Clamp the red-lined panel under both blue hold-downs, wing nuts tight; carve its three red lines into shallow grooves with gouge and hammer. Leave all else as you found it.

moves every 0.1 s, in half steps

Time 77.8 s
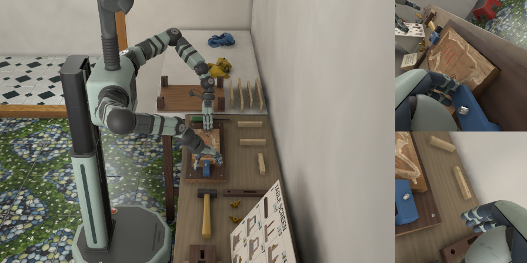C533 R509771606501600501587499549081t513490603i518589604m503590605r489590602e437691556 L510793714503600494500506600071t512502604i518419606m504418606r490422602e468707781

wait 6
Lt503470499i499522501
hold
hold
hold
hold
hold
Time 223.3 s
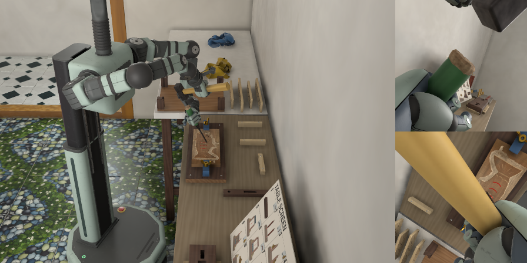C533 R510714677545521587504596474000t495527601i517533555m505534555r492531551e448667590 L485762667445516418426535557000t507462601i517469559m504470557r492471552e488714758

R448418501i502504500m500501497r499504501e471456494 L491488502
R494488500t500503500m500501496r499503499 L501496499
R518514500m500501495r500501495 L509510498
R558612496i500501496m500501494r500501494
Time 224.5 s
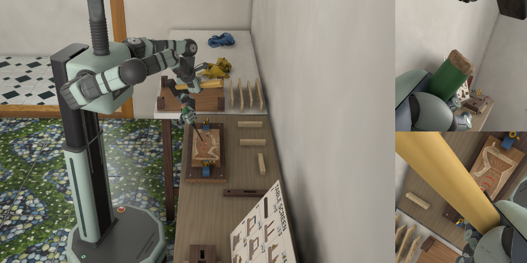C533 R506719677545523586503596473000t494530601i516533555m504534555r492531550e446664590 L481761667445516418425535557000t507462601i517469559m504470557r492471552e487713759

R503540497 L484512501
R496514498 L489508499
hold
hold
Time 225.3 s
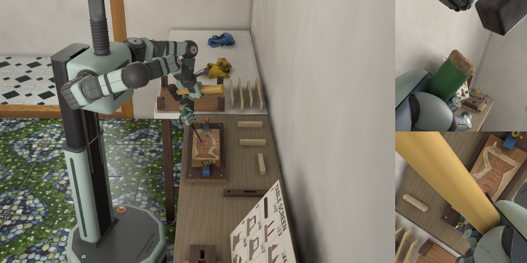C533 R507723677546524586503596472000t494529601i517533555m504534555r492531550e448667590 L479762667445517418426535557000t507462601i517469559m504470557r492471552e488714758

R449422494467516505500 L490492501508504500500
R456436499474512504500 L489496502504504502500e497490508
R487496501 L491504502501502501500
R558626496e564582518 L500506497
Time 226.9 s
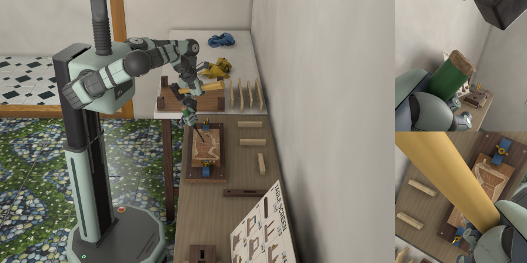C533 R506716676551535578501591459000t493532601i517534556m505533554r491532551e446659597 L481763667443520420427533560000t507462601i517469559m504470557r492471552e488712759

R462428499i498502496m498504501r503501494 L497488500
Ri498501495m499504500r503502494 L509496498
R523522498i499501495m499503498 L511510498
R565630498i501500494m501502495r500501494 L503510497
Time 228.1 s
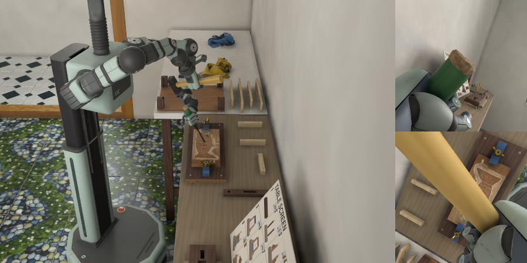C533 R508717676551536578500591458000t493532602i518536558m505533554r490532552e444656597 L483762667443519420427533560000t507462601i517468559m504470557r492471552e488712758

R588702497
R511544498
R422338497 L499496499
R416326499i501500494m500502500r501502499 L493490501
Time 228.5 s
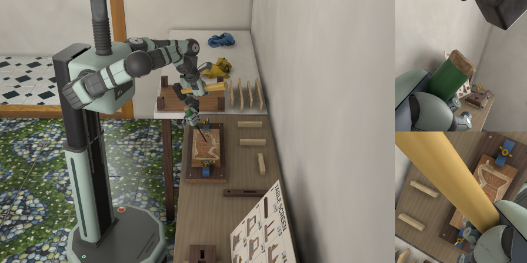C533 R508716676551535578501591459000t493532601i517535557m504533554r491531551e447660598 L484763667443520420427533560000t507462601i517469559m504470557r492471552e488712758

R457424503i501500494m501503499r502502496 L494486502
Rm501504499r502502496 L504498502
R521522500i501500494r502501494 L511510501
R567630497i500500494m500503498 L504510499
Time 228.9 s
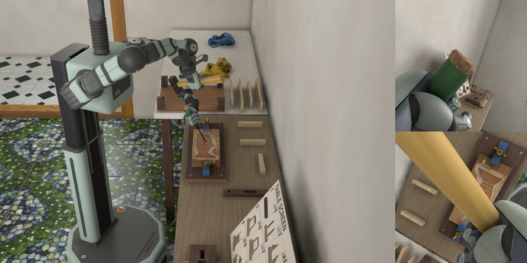C533 R509717676551535578500591459000t493533601i518534555m505534555r493531551e445656598 L484762667443519420427533560000t507462601i517468559m504470557r492471552e488712758

R590702495i500500494m500502497r500501494
R513544496
R422338497i500503499m499500498r498502499e437406471 L497496500
R412326501i499504500m499499497r497504500 L489492502
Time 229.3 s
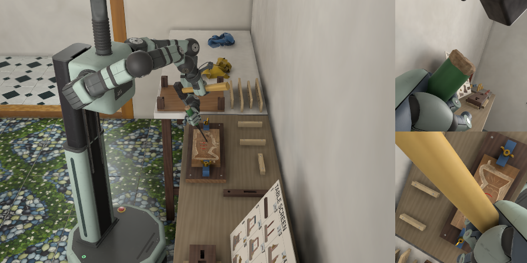C533 R509716676551535578501591459000t493533601i517533555m505534555r492530551e448660598 L485763667443520420427533560000t507462601i517469559m504470557r492471552e488711759

R452426500i499505501m499499495r497503499 L487488501
Rm499500494 L499496499
R519522497m500501494r500502496 L509510498
R564628497i501501496r502501494
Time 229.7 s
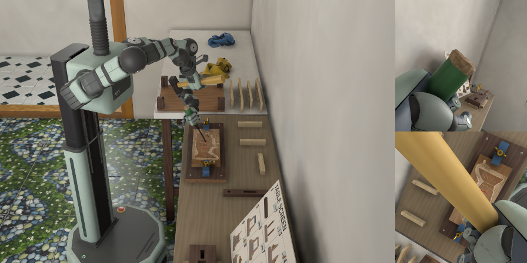C533 R510718676551535578500591459000t493532601i516535557m504533554r490532552e445657598 L484762667443519420427533560000t507462601i517468559m505470557r492471552e488712758

R588700497
R513544499
R421338498i501501496m501501500r500501498
R408328499i501501495m501503500r500502498 L489490502
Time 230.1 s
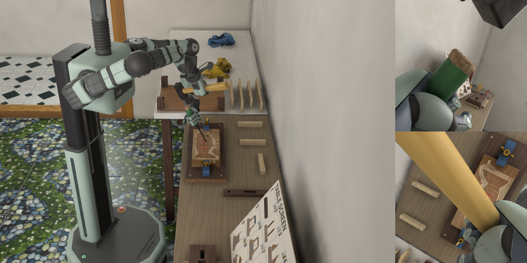C533 R513722676551536578500591459000t493532602i517534556m504533554r492531552e448660599 L485762667443519420427533560000t507462601i517468559m505470557r492471552e488711759

R443430500i501501495 L480482502
R487524501i501500494r500502496 L477488502
R504562502m500503498r500501494 L477504502
R506558500i499501495m500502497 L482512500
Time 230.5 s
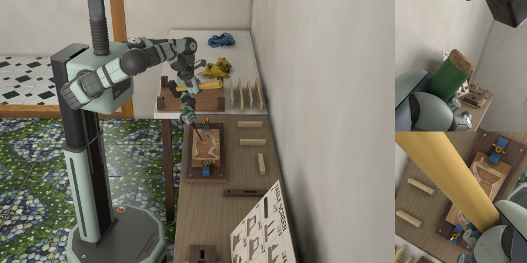C533 R506720676551536578500591458000t493533601i518533554m505534555r492531551e446658598 L480761668443519420426532560000t507462601i517468559m504470557r492471552e487711760

R501532499 L486510499
R496510498 L489504499
hold
hold
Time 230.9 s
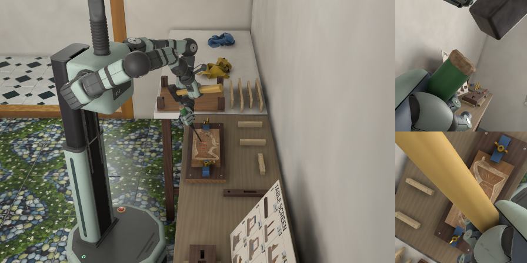C533 R507725676551536578501591458000t493532601i517533554m505534555r492531550e448661598 L479763668443519420427533560000t507462601i517468559m504470557r492471552e487712759

L499500499
hold
hold
R472452496490502504500 L499500499501500501500
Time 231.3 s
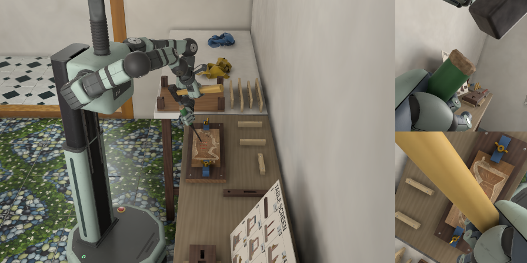C533 R506724676551537578500590457000t493532601i517533554m505534555r492531551e448661598 L479763668443519420427533560000t507462601i517468559m504470557r492471552e487712759

R462438496483504505500
R520562498487504506500 L497500500501500501500
R578680497e581616537 L497500500
R523546496
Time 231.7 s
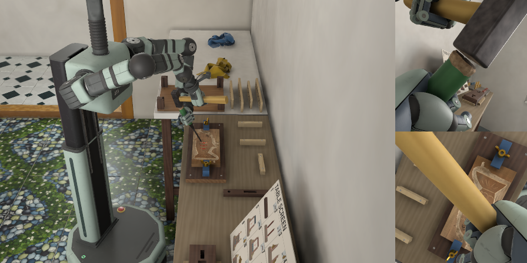C533 R512740676552544573496587451000t493533601i517533554m505534555r492529549e453666605 L479763668443519420427532560000t507462601i516469559m504470557r492471552e487712759

R431344495
R415328495i501504500m499500498r500504500 L492492497
R449424497i501505502m499500497 L487486498
R495490497i502505502m499500496r500504500 L499496499
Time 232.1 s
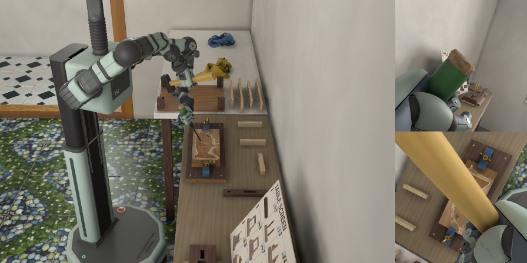C533 R499713675553543573499587451000t493533601i517534557m504534555r492531552e442652601 L478761667443520420427532560000t507462601i517468559m504470557r492471552e487711759

R523522498m499501494r500503497 L510510499
R570630497i501502498r500502495 L506510498
R592702495i500500495m500501494r500501494
R514546495
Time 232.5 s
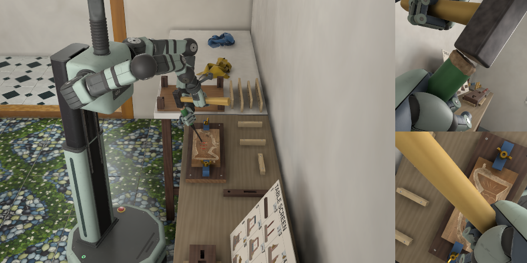C533 R514740675552544573496587451000t493533601i518535557m504533554r492531550e453666605 L480763667443519420427532560000t507462601i517468559m504470557r492471552e488712759

R422340497i499500494m501501499r500501498 L499500499
R415330498i498500494m502502500 L496496501
R459426499i497501494m502503499r500501495 L500490500
Rr500501494 L507496499
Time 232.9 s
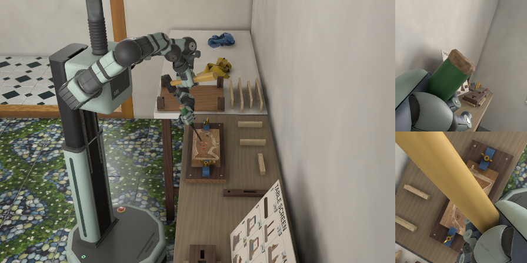C533 R501713675553542574499587451000t493533601i516533555m506534555r492531551e442652601 L480761667443520420427532560000t507462601i517468559m504470557r492471552e488711759

R521522497i499501495 L509510498
R563628495i501501496m499502496
R585700496
R513544496 L497502500
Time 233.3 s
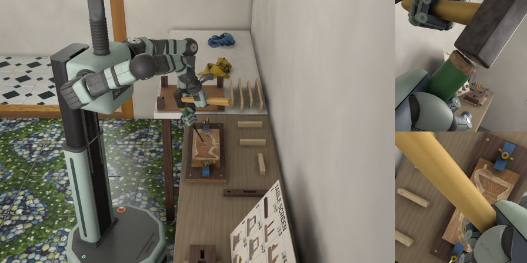C533 R514740675552544574496587451000t493533601i516533555m505534555r492529549e453666605 L481763667443520420427532560000t507462601i517468559m504470557r492471552e488712758

R422338497e434408471 L499498499
R415326498i502504500m500500498r500504501 L492492500
R453426499i502505501 L490488498
Ri502505502m499501497r500504501 L501496499
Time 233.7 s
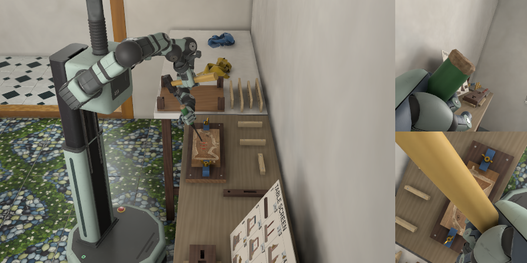C533 R501713675553543573499587451000t493533601i518534556m505533555r492532552e443652601 L480761667443520420427532560000t507462601i517468559m504470557r492471552e488711759

R520522498m499501495r500503497 L510508499
R568628498i500503498r500501495 L504508499
R591700497i499500495m500501494r500501494 L496502498
R513542496
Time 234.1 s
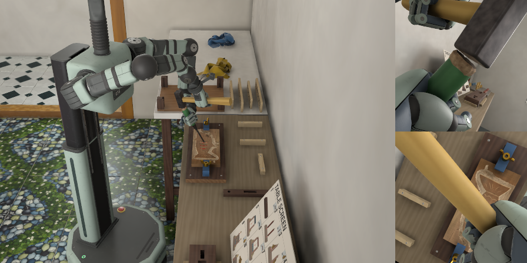C533 R515740675552544574496587451000t493533601i518535557m504533554r492531550e453667605 L482763667443520420427532560000t507462601i517468559m504470557r492471552e488712758

R422340497i499499494m501501499r500501497
R415328498i499500494m501502499 L493492501
R456426499i500500494m501503499r500501494 L494486500
Ri500500494m501503498r499501494 L504496499
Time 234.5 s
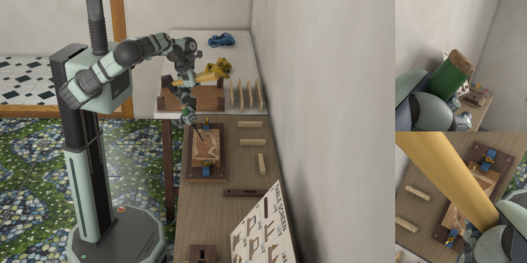C533 R503713675553542574499587451000t493533602i517533555m505534555r492531551e443652601 L481761667443520420427532560000t507462601i517468559m504470557r492471552e488711759

R523522498 L511510498
R568630498m500502496 L504510499
R590702495
R511542498
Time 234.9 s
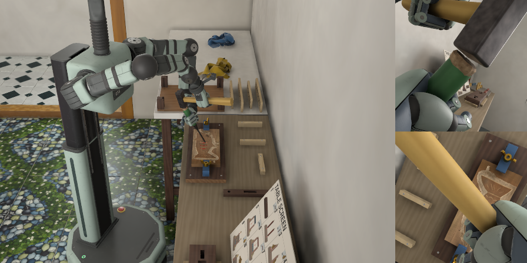C533 R517740675552544573496587451000t493533601i517532554m505533554r491529549e453667605 L483763667443520420427532560000t507462601i517468559m504470557r492471552e488712758

R421338498 L497498500
R416326499i501504501m499501499r501504501e432408475 L494492502
R457424500i501505502m499501498r502504500 L497486503
R501490499m499501497 L506496500
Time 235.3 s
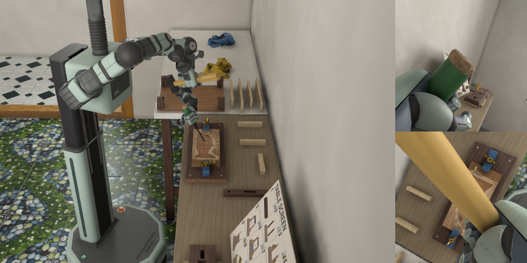C533 R504713675553542573499587451000t493533601i517534557m504534555r492532553e443653601 L483761667443520420427532560000t507462601i517468559m504470557r492471552e488711759

R524522500i501504501m499501495r502503497 L511510498
R565630498i501503498m499501494r501501494 L504510499
R588700497i500501496m500501494r500501494 L496502498
R513542496
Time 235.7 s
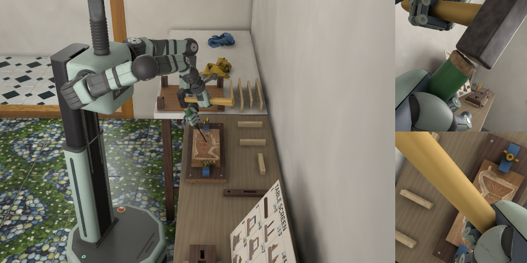C533 R518740675552544574496587451000t493533601i518535557m504533554r493531550e454667606 L485763667443520420427532560000t507462601i517468559m504470557r492471552e488712758

R422338497i499500494m501501499r498500498 L496498498
R409326498i499500494r497501497 L487492501
R448424501i499500494m502503499r497501494 L486488499
Ri500500494m502503498r497501494 L499496499
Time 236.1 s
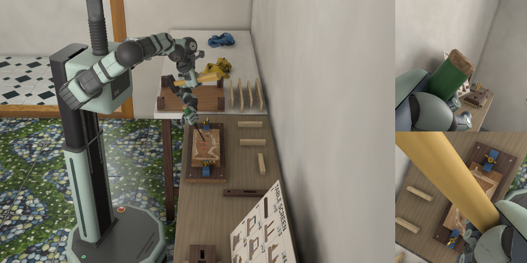C533 R504713675553542574499587451000t493533602i516533555m505534555r490531551e443653602 L483761667443520420427532560000t507462601i517468559m504470557r492471552e488711759

R518522500r499501494 L508508500
R567630497i501501495m500502497r501501494 L504510499
R590700495
R512542495
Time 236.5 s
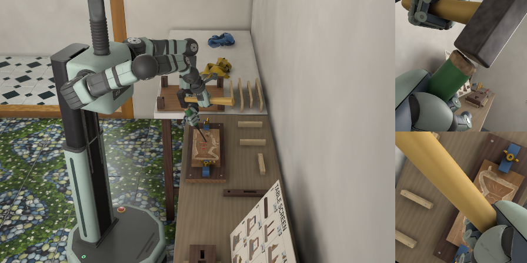C533 R517737676552543574497587451000t493533601i517533554m506534555r491530549e453667606 L484763667443520420427532560000t507462601i517468559m504470557r492471552e488712758

R419338497i500503499m499500498r501503500 L496496501
R408328499i500504500m498500497r502505501 L483488502
R442430501i500505502m497501496r502504500 L476480500
R489524502m497501495r502504499 L477488502
